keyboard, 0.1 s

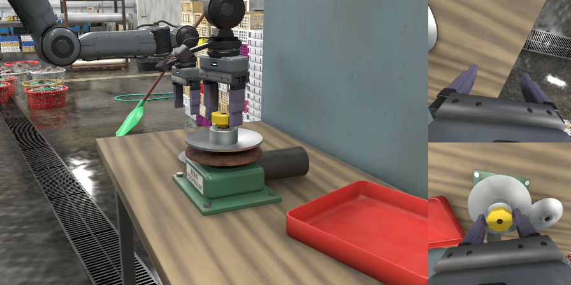R 18 217 872, 0 100 0, -66 0 76, 61. L -86 299 1322, 0 100 0, -52 0 85, 94. Camera 380, 0 30 95, 100 0 0

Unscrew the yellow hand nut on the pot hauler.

R> x24
